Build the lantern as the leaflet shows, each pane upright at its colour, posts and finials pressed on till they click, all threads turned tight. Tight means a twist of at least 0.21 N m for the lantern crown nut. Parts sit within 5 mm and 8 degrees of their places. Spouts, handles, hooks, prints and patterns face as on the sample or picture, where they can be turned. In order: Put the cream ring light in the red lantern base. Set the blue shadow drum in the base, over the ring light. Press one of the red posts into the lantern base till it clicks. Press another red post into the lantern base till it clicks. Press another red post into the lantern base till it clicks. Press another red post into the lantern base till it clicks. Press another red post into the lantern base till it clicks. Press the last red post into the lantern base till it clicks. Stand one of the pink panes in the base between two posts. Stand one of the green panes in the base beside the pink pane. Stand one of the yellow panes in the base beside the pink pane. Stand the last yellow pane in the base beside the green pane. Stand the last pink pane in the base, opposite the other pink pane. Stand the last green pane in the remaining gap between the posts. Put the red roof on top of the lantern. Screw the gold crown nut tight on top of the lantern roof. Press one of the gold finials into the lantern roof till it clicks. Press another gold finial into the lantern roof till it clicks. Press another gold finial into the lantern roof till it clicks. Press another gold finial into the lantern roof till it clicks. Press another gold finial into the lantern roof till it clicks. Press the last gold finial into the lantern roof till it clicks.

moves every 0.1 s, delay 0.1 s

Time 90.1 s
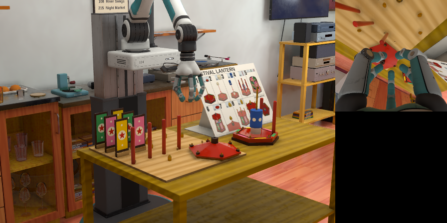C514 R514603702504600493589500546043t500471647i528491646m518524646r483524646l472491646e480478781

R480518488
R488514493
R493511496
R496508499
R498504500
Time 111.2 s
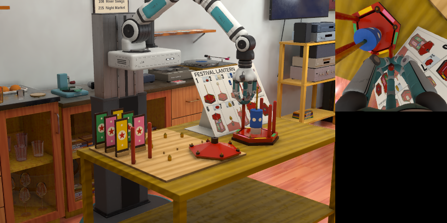C514 R580614753500600500464500593008t500488646i512496646m507510646r493509646l489496647e514487798

R498498501t500510494i485505491m491487491r509488491l516505490
R498500501t500501500i499500500m500499500r501500500l501500500
Rt500499500i501500500m500501500r500501500l499500500
R498500500
R498500500t500500499i500500499m500500499r500500499l500500499
R498498500t500500499i501500499m501501499r500501499l500500499
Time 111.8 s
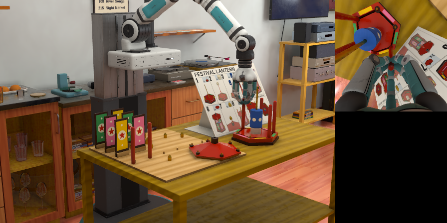C514 R580614753500600500464500593013t500485646i514495647m508511647r491511646l486495647e514488798

R498492501t500496499i505499499m503504499r497504499l496499499
R498484500t500490500i510498500m505507500r494508500l490497499
R497476499t500486500i511497500m507509501r493510501l486496499
R493472495500501500500i511497501m507509501r494509501
R483474486500505500500l493498501
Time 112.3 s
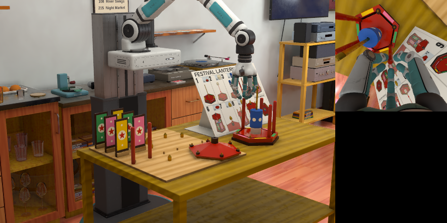C514 R579605753500600500465500594036t500472646i524492646m515520646r485520646l475492646e510483800

R472478478500510500500
R464483471500513500500t500500501m501502500r499502500
R460488468500514500500
R459491467500514500500
R458493467500514500500
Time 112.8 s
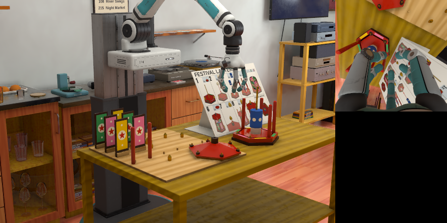C514 R560597737501600500488500599043t500470647i528491647m517524647r483524646l472491647e499477796

R458495467500514501500
R458497467500513501500
R458498467500513500500
R458498467500513500500
R458499466500513500500
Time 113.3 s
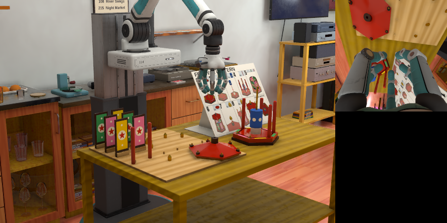C514 R538596719500600500514499599043t500471647i528491647m517524647r483524646l472491647e489476788

R458501466499512501500
R458501467499512501500
R459502467500513500500
R459503467500512500500
R458504467500512500500
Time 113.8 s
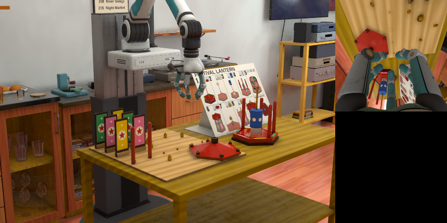C514 R515597700500600501537499593043t500471647i528491647m517524647r483524646l472491647e481480779

R459505468499512500500
R459507468499512501500
R459508468500511501500
R460509468500511500500
R463511471499510500500
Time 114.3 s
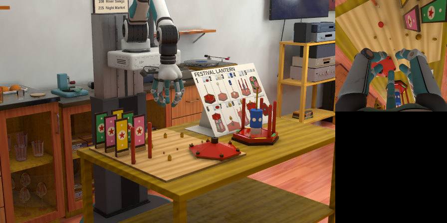C514 R492601681500600501557499582043t500471647i528491647m517524647r483524646l472491647e472489768

R468513475499508500500
R475513480
R481512486
R488511492
R494509496499501500500
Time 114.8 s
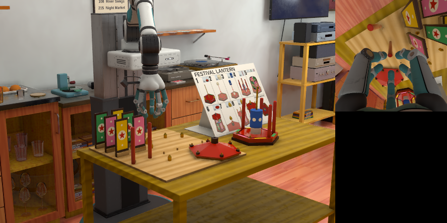C514 R480609671500600501562499578043t500471647i528491647m517524647r483524646l472491647e467499760

R498506499
R499503501
R499501501
hold
hold
